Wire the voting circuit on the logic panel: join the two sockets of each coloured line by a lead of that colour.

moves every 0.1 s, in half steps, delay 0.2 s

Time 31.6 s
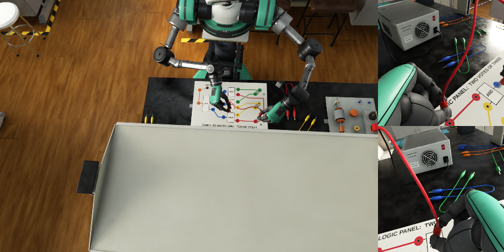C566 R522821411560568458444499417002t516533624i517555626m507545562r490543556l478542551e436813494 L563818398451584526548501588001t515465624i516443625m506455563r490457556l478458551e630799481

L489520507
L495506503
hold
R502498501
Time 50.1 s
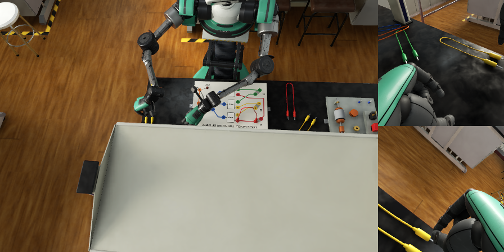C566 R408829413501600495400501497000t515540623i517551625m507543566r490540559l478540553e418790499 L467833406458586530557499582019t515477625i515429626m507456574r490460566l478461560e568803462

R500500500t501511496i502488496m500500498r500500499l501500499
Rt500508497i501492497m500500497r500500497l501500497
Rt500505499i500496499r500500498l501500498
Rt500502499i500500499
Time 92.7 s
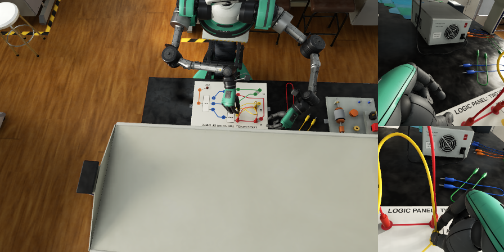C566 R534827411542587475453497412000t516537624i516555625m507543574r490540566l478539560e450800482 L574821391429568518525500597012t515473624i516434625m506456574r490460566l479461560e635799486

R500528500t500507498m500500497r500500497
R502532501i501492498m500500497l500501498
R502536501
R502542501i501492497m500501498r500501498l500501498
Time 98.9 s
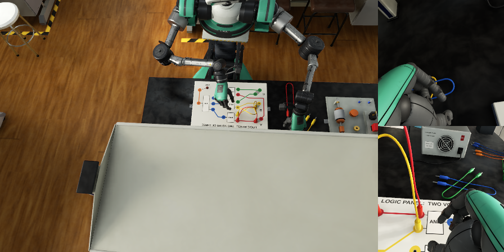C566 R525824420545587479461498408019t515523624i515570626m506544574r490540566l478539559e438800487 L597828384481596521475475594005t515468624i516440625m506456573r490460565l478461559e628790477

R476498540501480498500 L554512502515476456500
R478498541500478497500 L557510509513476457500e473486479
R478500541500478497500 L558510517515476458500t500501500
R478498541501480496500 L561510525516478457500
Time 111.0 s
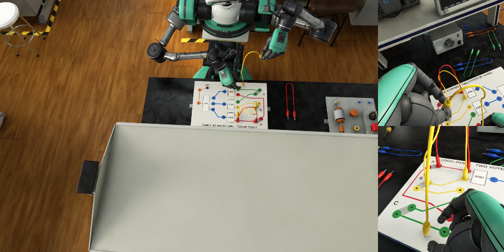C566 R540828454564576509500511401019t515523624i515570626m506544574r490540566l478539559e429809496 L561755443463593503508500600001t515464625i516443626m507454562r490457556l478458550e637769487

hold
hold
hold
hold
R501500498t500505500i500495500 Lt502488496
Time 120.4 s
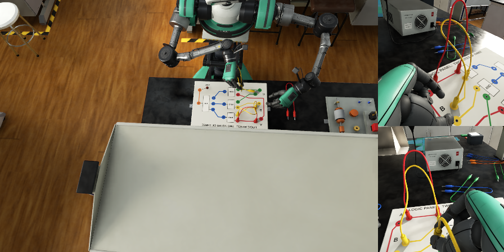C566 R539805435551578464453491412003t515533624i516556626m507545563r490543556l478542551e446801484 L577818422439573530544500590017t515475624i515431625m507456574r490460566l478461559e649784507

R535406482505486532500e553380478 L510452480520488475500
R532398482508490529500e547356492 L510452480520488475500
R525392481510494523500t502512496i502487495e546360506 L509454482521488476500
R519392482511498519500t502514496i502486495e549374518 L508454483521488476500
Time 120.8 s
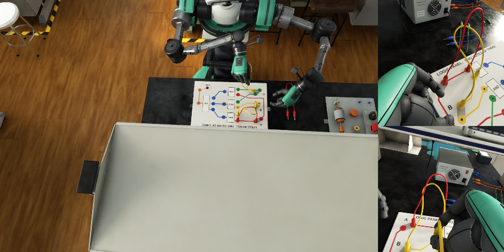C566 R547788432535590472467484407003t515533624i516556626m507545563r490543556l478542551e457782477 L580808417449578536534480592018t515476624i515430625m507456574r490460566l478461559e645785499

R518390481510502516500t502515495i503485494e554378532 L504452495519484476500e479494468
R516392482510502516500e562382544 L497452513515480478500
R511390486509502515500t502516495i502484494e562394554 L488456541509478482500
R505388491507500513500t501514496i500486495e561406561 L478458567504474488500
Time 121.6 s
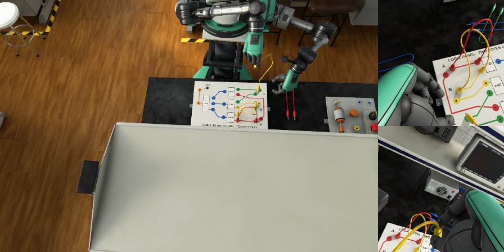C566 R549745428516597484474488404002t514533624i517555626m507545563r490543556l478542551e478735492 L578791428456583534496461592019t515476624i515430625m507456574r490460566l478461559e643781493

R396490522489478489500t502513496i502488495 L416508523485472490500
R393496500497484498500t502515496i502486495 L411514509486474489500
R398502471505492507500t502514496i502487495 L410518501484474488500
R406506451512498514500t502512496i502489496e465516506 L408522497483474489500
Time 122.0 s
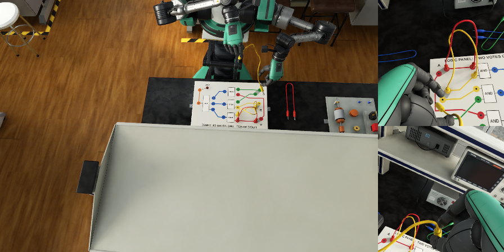C566 R530739435527594478488481403002t515533624i516555625m507545563r490543556l478542551e451735494 L562791435457589515474472593019t515476625i515430625m507456574r490460566l478461559e642780493

R409506441515500520500t501509497i501491497e488506503 L410530495482474491500
R409504441515502520500t501511497i502489496e497502500 L413540495481474492500
R409506441515502520500t501513496i502487495 L424554493480476497500
R410506439515502520500t502515495i503486494 L433568491480478502500
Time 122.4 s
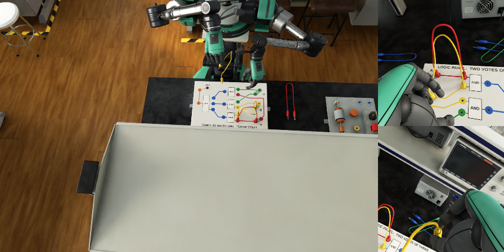C566 R510740425518598487492488401003t515533624i516555626m507545563r490543556l478542551e442739495 L543797434462593496456486589019t515476625i515430625m507456574r490460566l478461559e629782476

R418510443514502518500t502517495i503484494 L447574489481480505500
R430516450510502516500t503519494i503483493 L460574486481482508500
R450532466506502512500 L469568488485486509500e476530491
R475548483502502507500t502517494 L475556490488490509500
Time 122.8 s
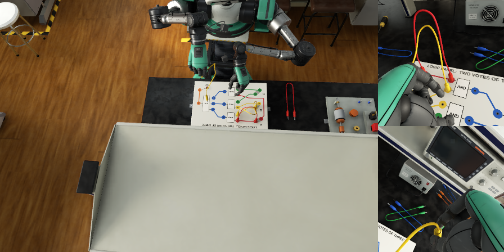C566 R491742414505600497491498400002t514533624i517555626m507545563r490543556l478542551e444740494 L530811431463590477443497582019t515476625i515430625m507456574r490460566l478461559e616787467

R491548495t502516495i502484494 L482542494491492505500
R497538500t501510497i501489496l500500499 L487530497493494502500
R500522500t501508498i501492497 L491516498
Rl501500500
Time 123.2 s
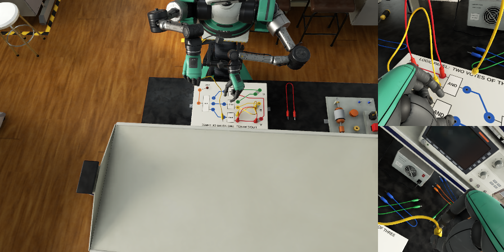C566 R485751410501600500491500400002t515534624i516555626m507545563r490543556l478542551e442744492 L525821428460586467437500577019t515476625i515430625m507456574r490460566l478461559e611793466

R502500501 L500500500499500502500
Rm500499501r500500501
hold
hold
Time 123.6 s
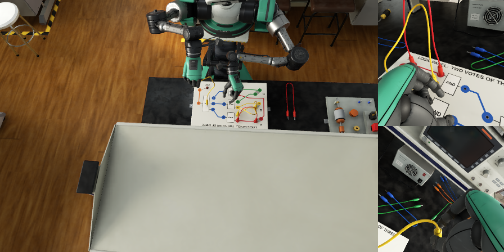C566 R485753410501600499490499400003t514533625i516555626m507545563r490543556l479542551e440745492 L524823428460585466436501577019t515476625i515430625m507456574r490460566l478461559e610794466

hold
hold
hold
hold
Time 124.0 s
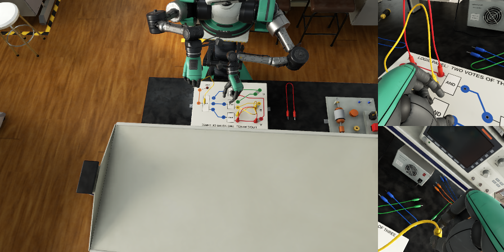C566 R485753410501600499490499400002t514533625i516555626m507544564r490543557l479542551e440745492 L524823428460585466436501577019t515476625i515430625m507456574r490460566l478461559e610794466

hold
hold
hold
hold
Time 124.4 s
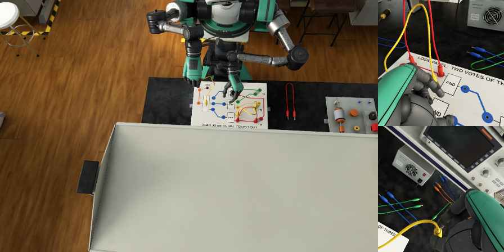C566 R486753410501600499490499400002t514533625i516555626m507544564r490543557l479542551e440745492 L524823428460585466436501577019t515476625i515430625m507456574r490460566l478461559e610794466

hold
hold
hold
hold
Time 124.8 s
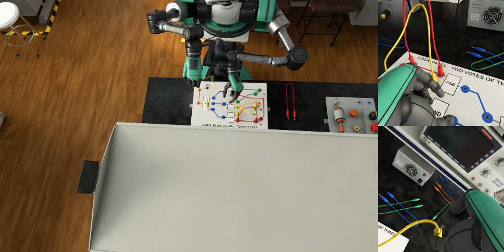C566 R486753410501600499490499400002t514533625i516555626m507544564r490543557l479542551e440745492 L524823428460585466436501577019t515476625i515430625m507456574r490460566l478461559e610794466

hold
hold
hold
hold
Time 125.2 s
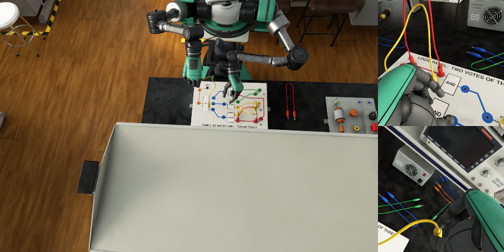C566 R486753410501600499490499400002t514533625i516555626m507544564r490543557l479542551e440745492 L524823428460585466436501577019t515476625i515430625m507456574r490460566l478461559e610794466

hold
hold
hold
hold
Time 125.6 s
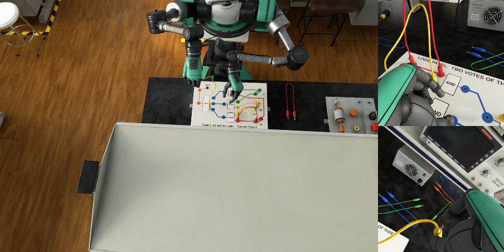C566 R486753410501600499490499400002t514533625i516555626m507544564r490543557l479542551e440745492 L524823428460585466436501577019t515476625i515430625m507456574r490460566l478461559e610794466

hold
hold
hold
hold
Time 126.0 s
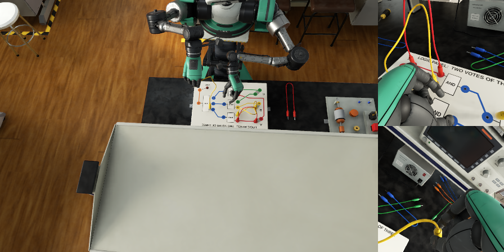C566 R486753410501600499490499400002t514533625i516555626m507544564r490543557l479542551e440745492 L524823428460585466436501577019t515476625i515430625m507456574r490460566l478461559e610794466

hold
hold
hold
hold
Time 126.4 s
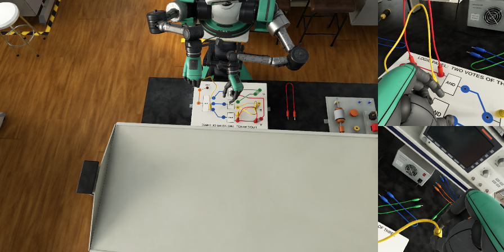C566 R486753410501600499490499400002t514533625i516555626m507544564r490543557l479542551e440745492 L524823428460585466436501577019t515476625i515430625m507456574r490460566l478461559e610794466

hold
hold
hold
hold
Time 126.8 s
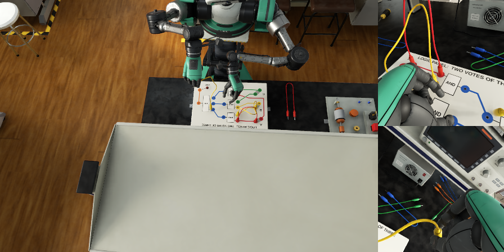C566 R486753410501600499490499400002t514533625i516555626m507544564r490543557l479542551e440745492 L524823428460585466436501577019t515476625i515430625m507456574r490460566l478461559e610794466

hold
hold
hold
hold
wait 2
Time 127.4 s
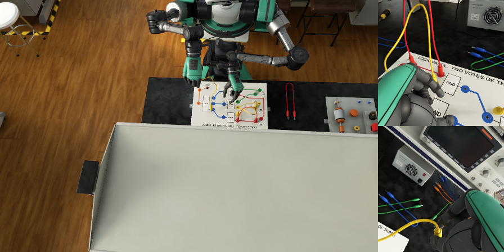C566 R486753410501600499490499400002t514533625i516555626m507544564r490543557l479542551e440745492 L524823428460585466436501577019t515476625i515430625m507456574r490460566l478461559e610794466

R500492500
R500484500
R500478503e510484503
R500480503e509484505
hold
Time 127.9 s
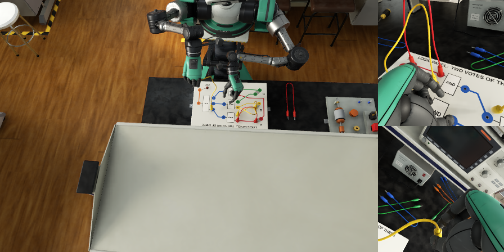C566 R486752410501600499490500400002t514533625i516555626m507544564r490543557l479542551e441745492 L524823428460585466436501577019t515476625i515430625m507456574r490460566l478461559e610794466

R500496500
hold
R500498500
hold
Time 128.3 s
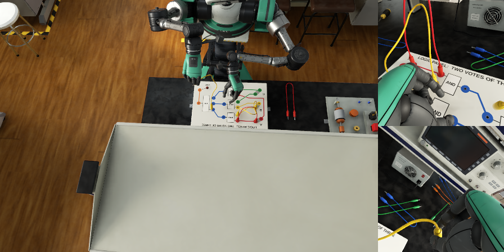C566 R486749410501600499490500400002t514533625i516555626m507544564r490543557l479542551e442743493 L524823428460585466436501577019t515476625i515430625m507456574r490460566l478461559e610794466

L499500502
R500504500 L492504501496500499500
R500512500 L483508499490500500500
R499518502 L471516498484500500500
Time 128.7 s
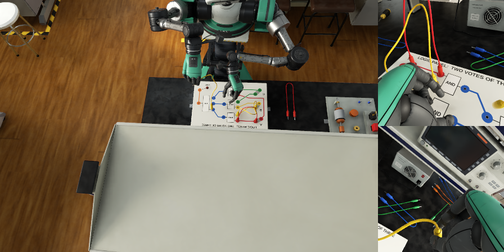C566 R486749410501600499490499400002t514533625i516555626m507544564r490543557l479542551e442743493 L524823428460585466436501577019t515476625i515430625m507456574r490460566l478461559e610794466

R499522502 L461520497480500500500
R499522502 L457522499477500500500e454512487
R500522500 L457520499479500501500e456510488
R500518500 L467516500482500501500e466510491
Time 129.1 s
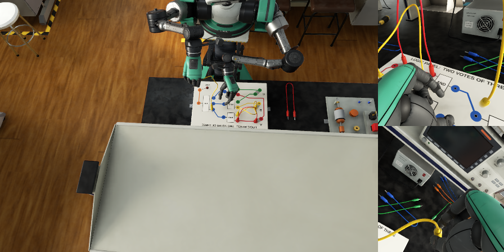C566 R486753410501600499490499400002t514533625i516555626m507544564r490543557l479542551e440744493 L517826427460580456436511576019t515476625i515430625m507456574r490460566l478461559e605797464

R500514500 L479510501487500500500e475508496
L489504501493500502500
hold
L502500501500500500500
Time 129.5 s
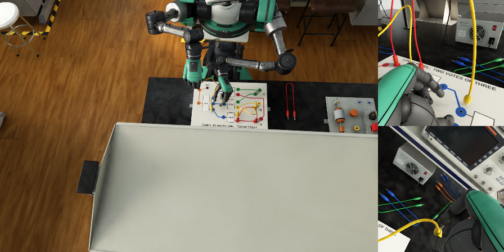C566 R485757410501600499490500400002t514533625i516555626m507544564r490543557l479542551e438746492 L511829427460575447436519574019t515476625i515430625m507456574r490460566l478461559e597799462

hold
L500500500
L497500498496500499500
L492502494488500499500
L487504490484500498500
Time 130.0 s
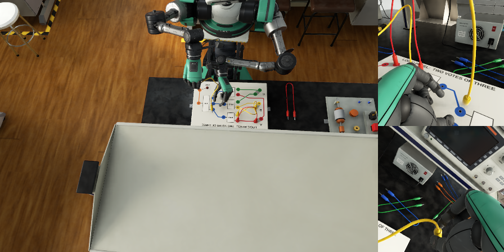C566 R485757410501600499490500400002t514533625i516555626m507544564r490543557l479542551e438746492 L511829427460574446436519574019t515476625i515430625m507456574r490460566l478461559e597799462

L484504488482500496500
L478500483484500498500
L473496479
L475494480
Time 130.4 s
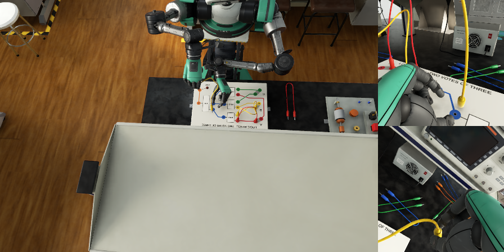C566 R485757410501600499490499400002t514533625i516555626m507544564r490543557l479542551e438746492 L509830424461569439436527572019t515476625i515430625m507456574r490460566l478461559e594800461

L481494485e479492494
L488496493
L497498498498500499500
hold
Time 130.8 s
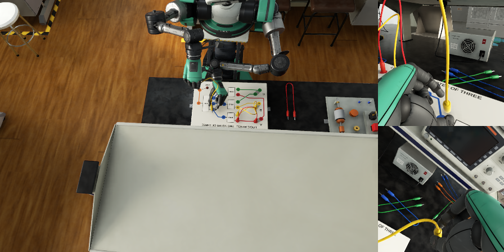C566 R485757410501600499490499400002t514533625i516555626m507544564r490543557l479542551e438746492 L504829420462567437436530571019t515476625i515430625m507456574r490460566l478461559e589799460

hold
L499498504t500495500i499502500
L498498506t500494500i499504500
L499498504t500494500i500504500
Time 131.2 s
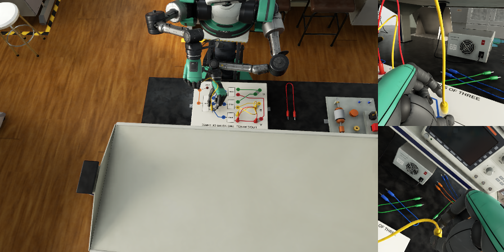C566 R485757410501600499490499400002t514533625i516555626m507544564r490543557l479542551e438747492 L503829420462567436436531571019t515476625i515430625m507456574r490460566l478461559e588799460

Lt500495500i500505500
Lt500496500i500505500
Lt500495500i500505500
Lt500495500i501505500
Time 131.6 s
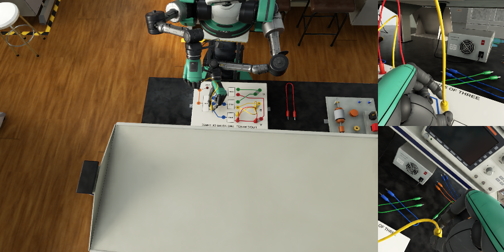C566 R485757410501600499490499400002t514533625i516555626m507544564r490543557l479542551e438747492 L503829420462567436436531571010t515470625i515434625m507456574r490460566l478461559e588799460

Lt500495500i501505500
Lt500495500i501505500
Lt500496498i500504498
Lt501490496i501510496m500500497r500500498l501499498
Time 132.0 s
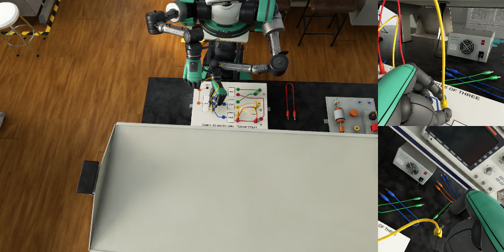C566 R485757410501600499490499400002t514533625i516555626m507544564r490543557l479542551e438747492 L503829420462567436436531571002t515465625i516439626m507456574r490460566l478461559e588799460

Lt502483493i503516493r500500497
Lm500500497l501499497
Lm500500497r500500497
Lm500500497r500500497l500500498
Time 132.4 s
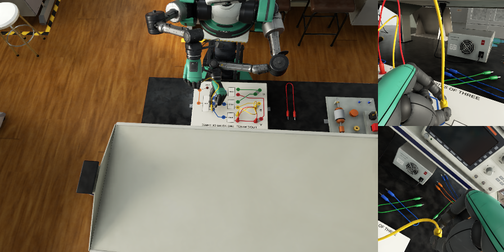C566 R485757410501600499490500400002t514533625i516555626m507544564r490543557l479542551e438747492 L503829420462567436436531571000t515463624i516441625m507456572r490460564l479461558e588799460

Lt501490497i500510497m500500497r500500497l500500498
R502500501 L500496500t501494498i500506498m500500497r500500497l500500498
R504506501500500497500 L500482500m500500497l500499498
R508510499499502494500 L503464500m500500497r500499497l500499498
